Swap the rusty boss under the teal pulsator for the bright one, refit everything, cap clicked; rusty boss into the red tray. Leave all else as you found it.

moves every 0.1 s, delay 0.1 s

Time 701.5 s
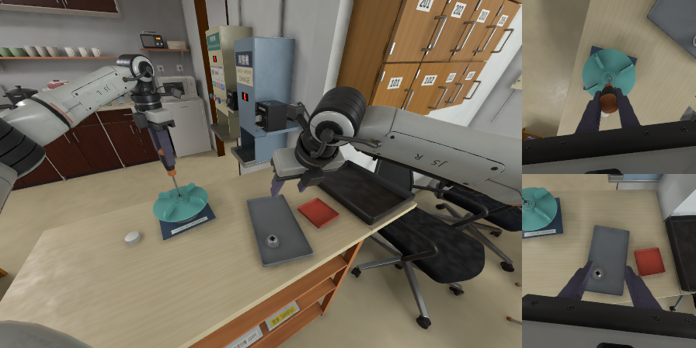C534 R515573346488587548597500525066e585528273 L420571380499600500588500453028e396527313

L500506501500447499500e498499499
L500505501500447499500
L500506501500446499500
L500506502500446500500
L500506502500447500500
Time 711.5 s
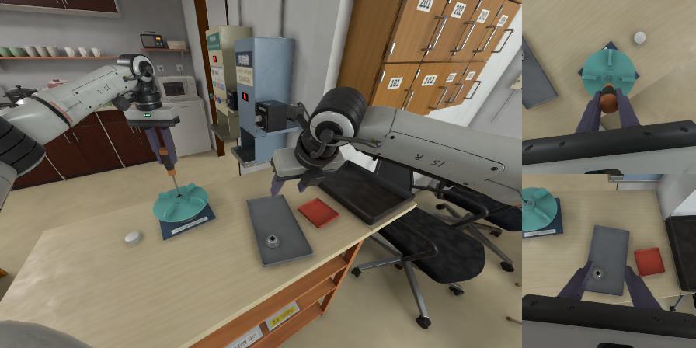C534 R515574346488587548597500525066e585528273 L420571380499600500400499494028e396527313

L499505500500447499500
L500505500500447499500
L500505500499446500500
L500505500499446499500
L500505500500447499500
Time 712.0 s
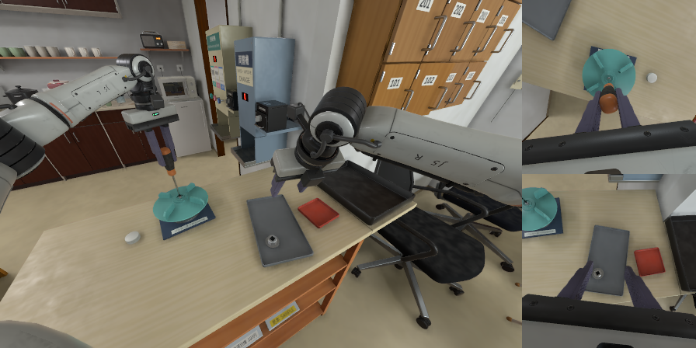C534 R515574346488587548597500525066e585528273 L420571380499600500450500413028e396527313

L500505500500447499500e498499499
L500505500500447499500
L501505500500447499500
L501505501500446499500
L501505501500446499500
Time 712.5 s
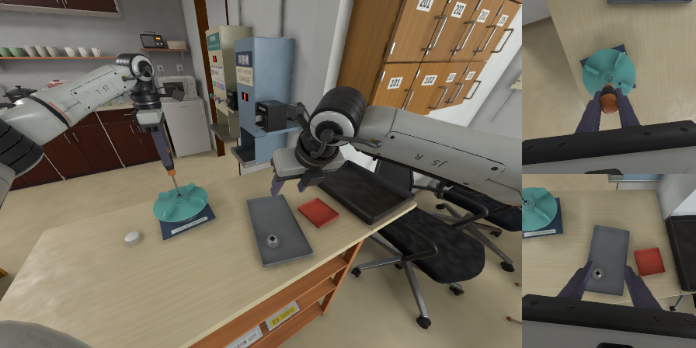C534 R515573346488587548597500525066e585528273 L420571380499600500546501411028e396527313

L500505501500447499500
L500505501500447499500
L500505501500447499500
L501505501500447499500e499499500
L501505501500446499500e498499499
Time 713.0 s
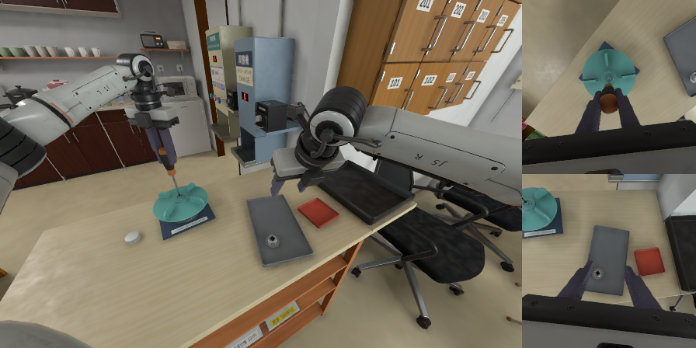C534 R515573346488587548597500525066e585528273 L420571380500600500600500490028e396527313

L500505501500446500500e498500498
L500505501500447499500
L500505502500447499500
L500505502500447500500
L500505501500446500500
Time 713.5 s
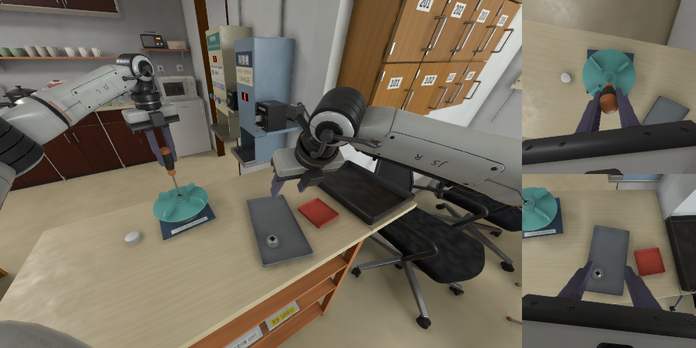C534 R515574346488587548597500525066e585528273 L420571380500600500562500578028e396526313

L500505501500450500500
L499505501500469499500
L499505501500488499500
hold
L500505501
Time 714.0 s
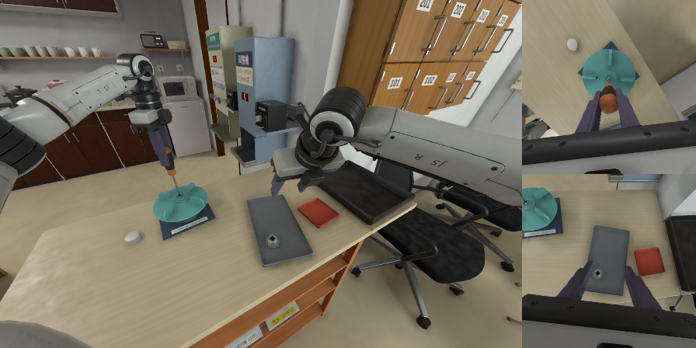C534 R515573346488587548597500525066e585528273 L420571380500600500500500600028e396527313

L500504501500500500500
L500500501500503500500
L500496501500509500500
L500495500500526500500
L500497500501543500500
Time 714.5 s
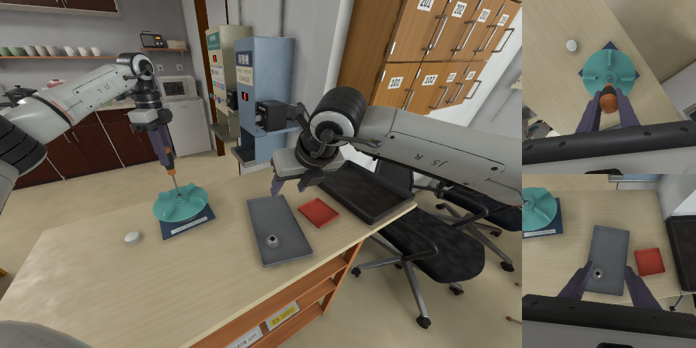C534 R515574346488587548597500525066e586528273 L420571380500600499506501600028e397526313

L500500500501550500500
L500500500500551500500
L500500500500551500500
L500500499500551500500e499497499
L500500499500551500500
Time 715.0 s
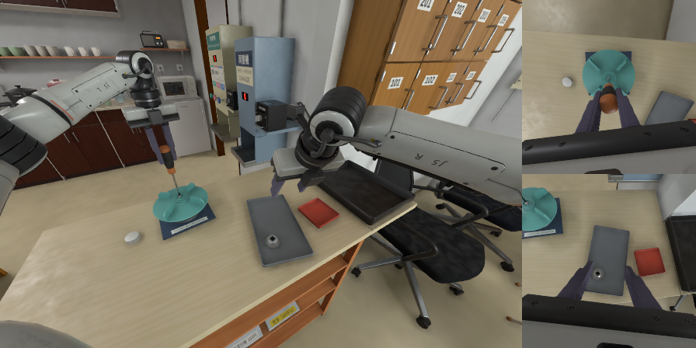C534 R515574346488587548597500525066e585528273 L420570380500600500582500557028e397527313

L500499500500552499500
L500499500500552499500
L500500500500551500500
L500500499500551500500
L500500500500552500500
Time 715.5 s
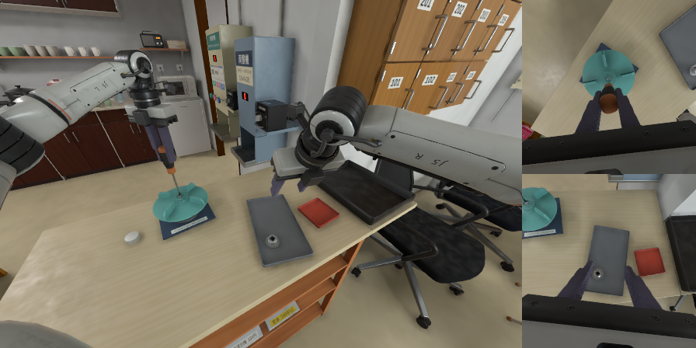C534 R515573346488587548597500525066e586528273 L420570380500600500593500463028e397526313

L499500500500552500500
L499500500500551500500
L500500500500551500500
L500500500500552500500e499497498
L500500500500552500500
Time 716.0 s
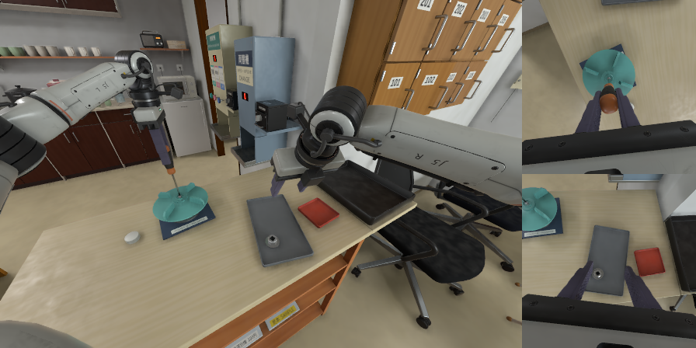C534 R515573346488587548597500525066e586528273 L420570380500600500520500402028e397526313

L500499500500551500500
L500499500500551500500
L500500501500552500500
L500500501500552500500
L500500500500551500500
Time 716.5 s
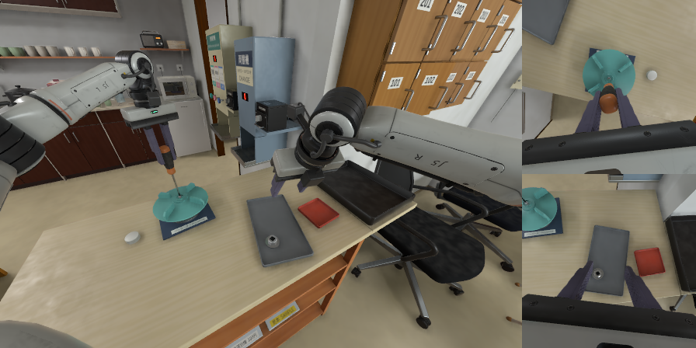C534 R515574346488587548597500525066e586528273 L420570380500600500429500429028e397526313

L500500500500551500500
L500500500500548500500
L500504500500530500500
L500508500500507500500
L500506500500479500500
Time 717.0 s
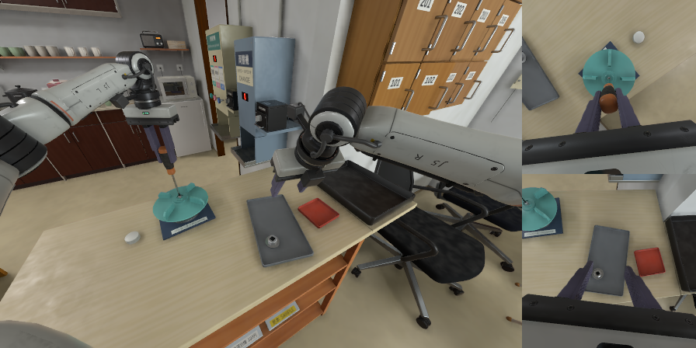C534 R515574346488587548597500525066e585528273 L420571380500600500400500506028e397527313

L500505500500458500500
L499505500500449500500e497499497
L499505500500447499500
L499505500500446499500
L500505500499446499500
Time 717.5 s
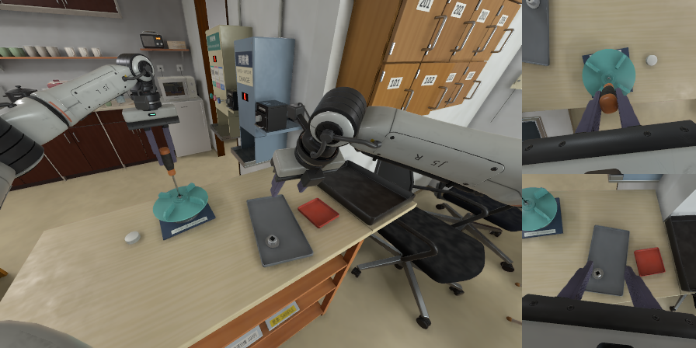C534 R515574346488587548597500525066e585528273 L420571380500600500420500440028e396526313

L500505501499447500500
L500505500500447500500
L500505500500446499500
L500505500500446499500
L500505500500447499500
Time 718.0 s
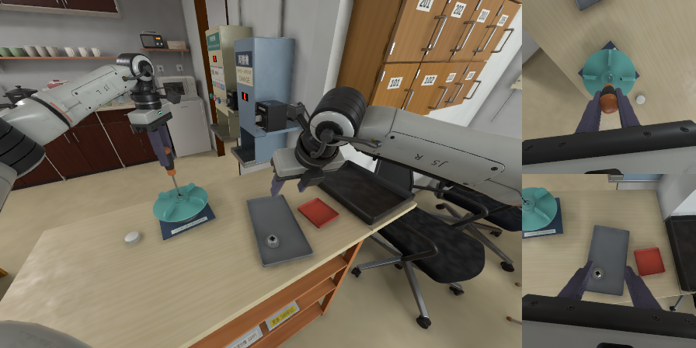C534 R515573346488587548597500525066e585528273 L420571380499600500508500400028e396527313

L500505501500447499500e497499497
L500505501500447499500
L501505501500446499500
L501505501500446500500
L501505501500447500500
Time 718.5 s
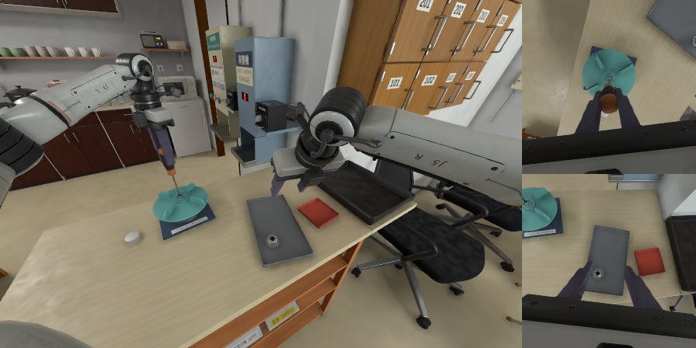C534 R515573346488587548597500525066e585528273 L420571380500600500588500452028e396526313

L500505501500447499500
L500505501500447499500
L500505501500446499500
L500505501500446499500
L500505501500447499500e498499499
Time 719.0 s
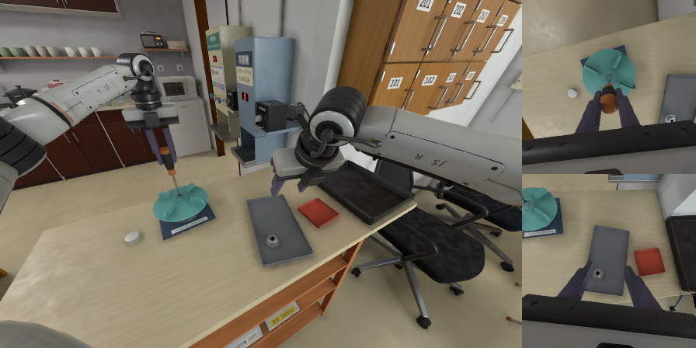C534 R515573346488587548597500525066e585528273 L420571380499600500588501548028e396527313

L500505502500447500500
L500505502500446500500
L500505501500450500500
L499505501500469499500
L499505501500488499500
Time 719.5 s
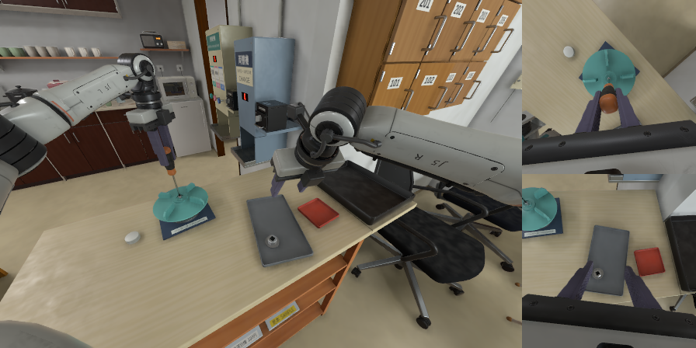C534 R515573346488587548597500525066e585528273 L420571380499600500509500600028e397526313

hold
hold
L500500501500503500500
L500496501500509500500
L500496500501526500500
